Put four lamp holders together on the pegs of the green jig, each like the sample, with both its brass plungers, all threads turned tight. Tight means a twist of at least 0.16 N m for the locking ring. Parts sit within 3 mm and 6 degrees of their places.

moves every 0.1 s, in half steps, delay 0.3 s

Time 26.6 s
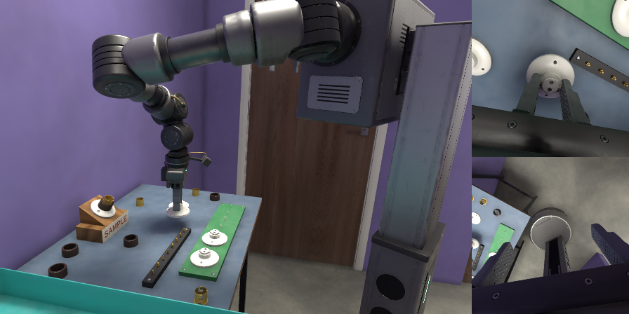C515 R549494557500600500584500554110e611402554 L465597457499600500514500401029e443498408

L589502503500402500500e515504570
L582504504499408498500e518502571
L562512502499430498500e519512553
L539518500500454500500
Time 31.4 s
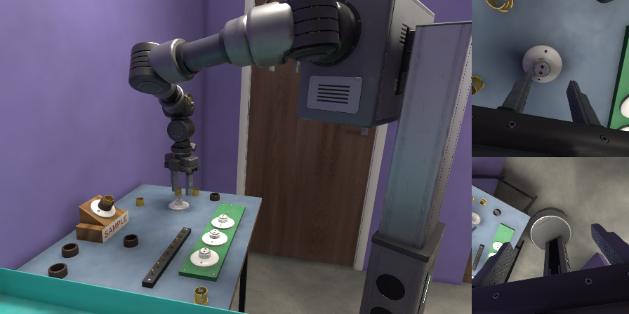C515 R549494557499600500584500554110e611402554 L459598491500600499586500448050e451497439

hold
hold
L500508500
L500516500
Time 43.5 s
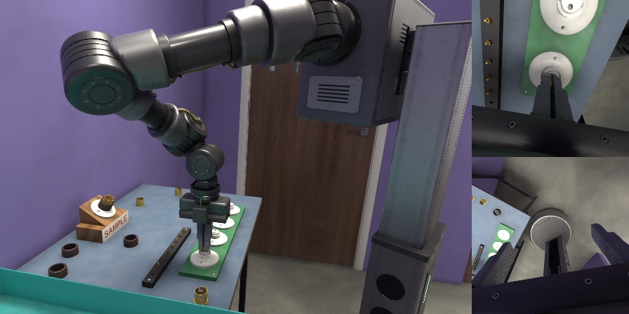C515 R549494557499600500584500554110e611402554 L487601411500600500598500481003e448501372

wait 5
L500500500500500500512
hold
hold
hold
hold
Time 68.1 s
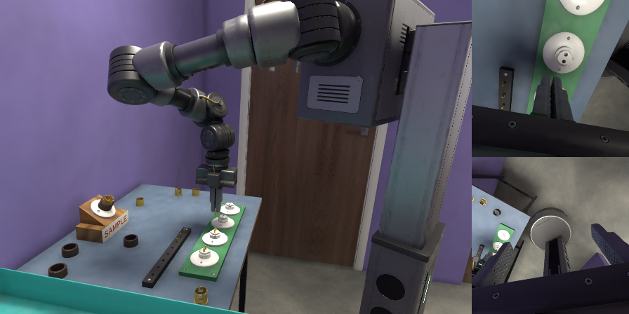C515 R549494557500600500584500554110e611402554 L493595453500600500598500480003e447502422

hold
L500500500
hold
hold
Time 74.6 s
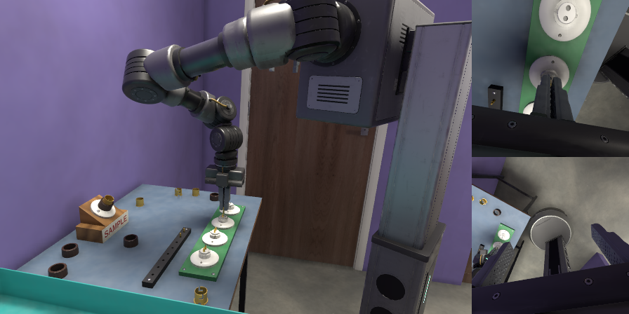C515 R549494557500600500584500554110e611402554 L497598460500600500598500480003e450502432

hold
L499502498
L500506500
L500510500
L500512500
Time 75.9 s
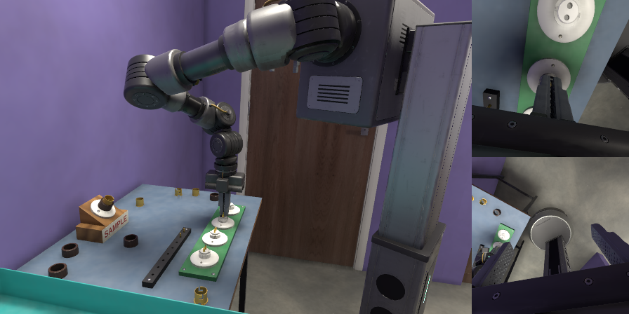C515 R549494557499600500584500554110e611402554 L498602460500600500598500480003e451505432

hold
L500500500500500500500
hold
L500496500
L500484500
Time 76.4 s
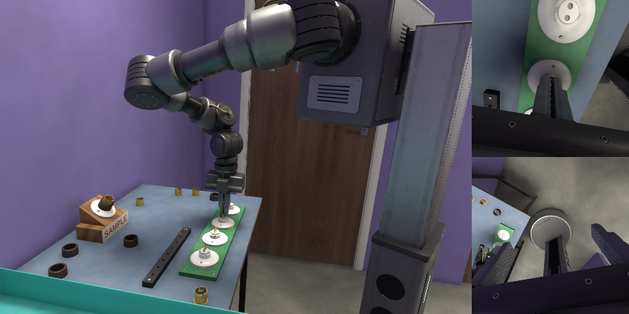C515 R549494557499600500584500554110e611402554 L498602460499600500598501480006e451505432

L497472497
L489468490
L475470478500500500507
L453482462
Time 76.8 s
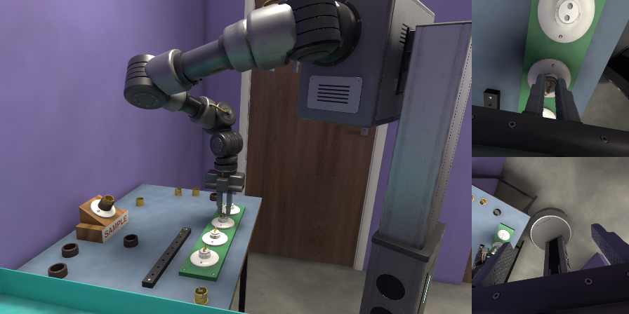C515 R549494557499600500584500554110e611402554 L498601460500600500598500480015e451505432

L433492446
L418500431e472476384
L414504428e478476379
L416516432e488484386
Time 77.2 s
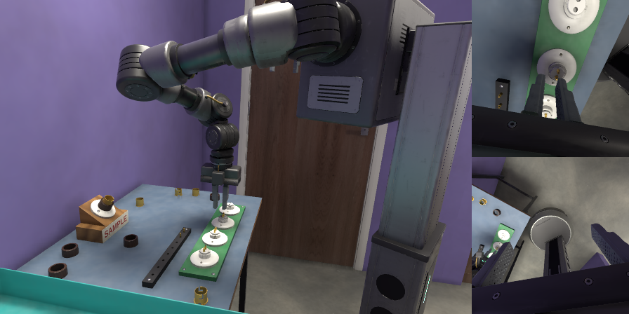C515 R549494557499600500584500554110e611402554 L493595457500600500598500480022e447500426

L426526440e497494401
L447530458
L467526473
L486516487
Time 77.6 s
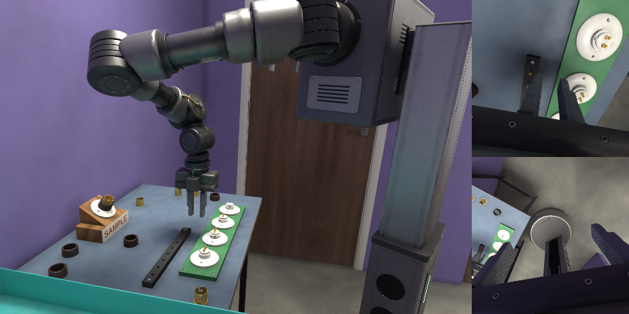C515 R549494557500600500584500554110e611402554 L477596443500600500598500480022e443496403

hold
hold
hold
hold
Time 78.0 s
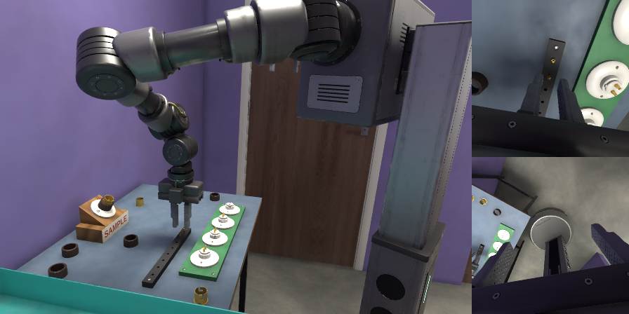C515 R549494557499600500584500554110e611402555 L469601437500600500598500480022e443497393

L500508500
L499518503
L499526503
L501528502
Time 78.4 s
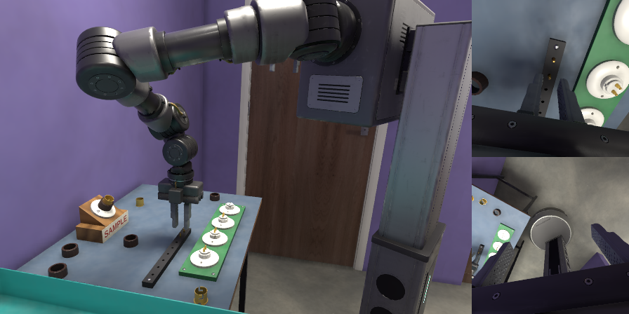C515 R549494557499600500584500554110e611402555 L469601437500600500598500480022e443497393

L500522500
L500514500500500500478
L500506500
hold
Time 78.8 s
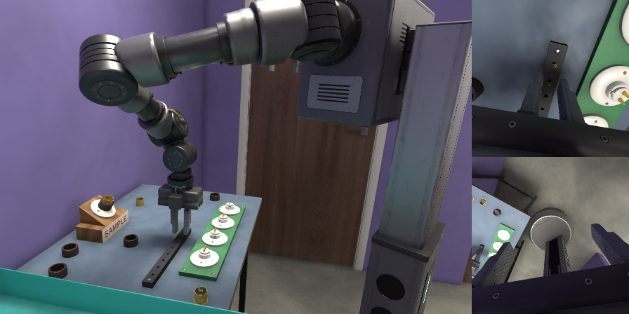C515 R549494557499600500584500554110e611402555 L469606437500600500598500480022e444499394

hold
hold
hold
L500496500
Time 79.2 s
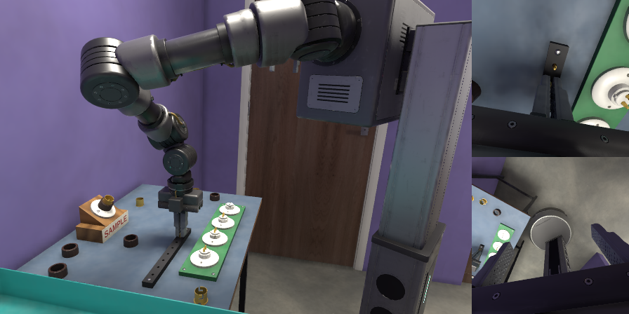C515 R549494557499600500584500554110e611402555 L469608437500600500598500480003e444501394

L500484500
L502466504
L509444511
L520434526e488460527
L539448551
L556474574
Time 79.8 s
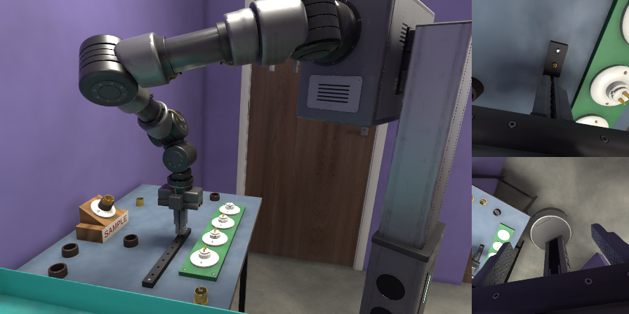C515 R549494557500600500584500554110e611402555 L469605437500600500598500480003e444499394

L571492594
L577498602
L578500604e535516642
L579500601e544512636
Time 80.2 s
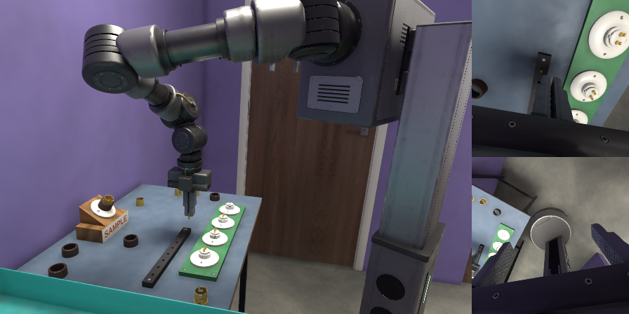C515 R549494556500600500584500554110e611402554 L475595446500600500598500480003e442495404

L575500598e550510626
L569504588
L552512569
L534518544
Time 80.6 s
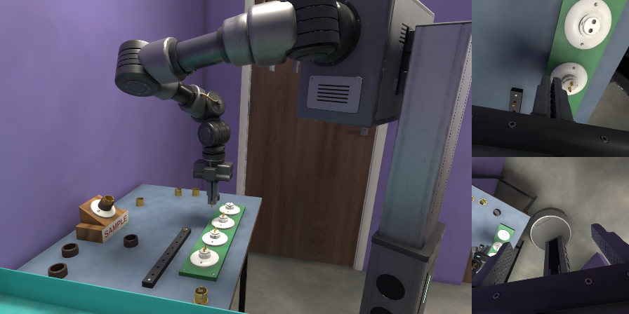C515 R549494557500600500584500554110e611402554 L490595466500600500598500480003e449498432

L515514520
hold
L499502498
hold
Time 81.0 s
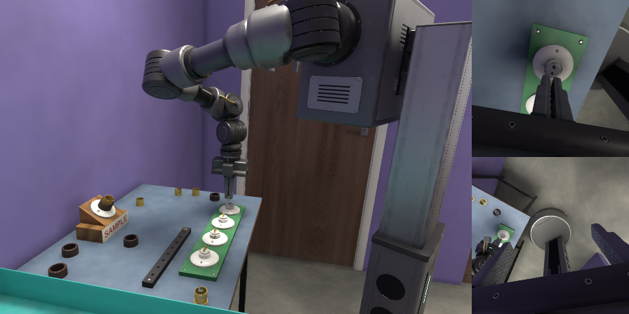C515 R549494557499600500584500554110e611402554 L501597480500600500598500480003e457501448

L500500500
L500500500
L500504500
L499508498
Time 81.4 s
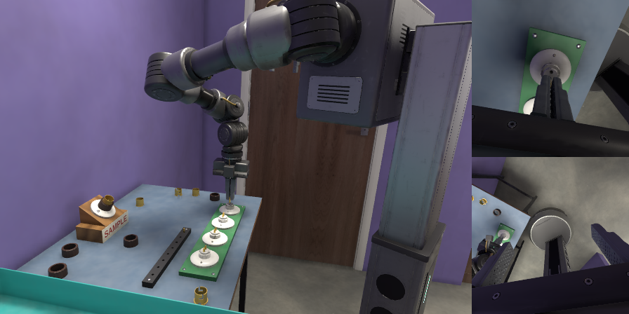C515 R549494557499600500584500554110e611402554 L502598481500600500598500480003e458502448

L499512498
L499512498
L500512500
L500512500
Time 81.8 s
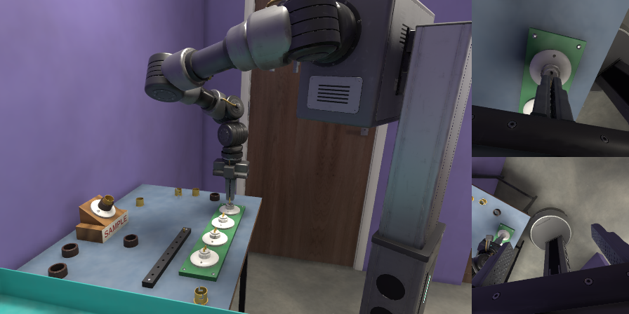C515 R549494557499600500584500554110e611402554 L502598481500600500598500480003e458503448

L500512500
L500508500
hold
hold
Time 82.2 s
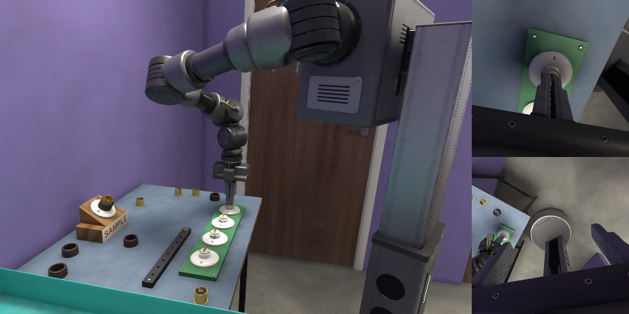C515 R549494557499600500584500554110e611402554 L502601481500600500598500480003e458504448

L500500500500500500512
hold
hold
hold
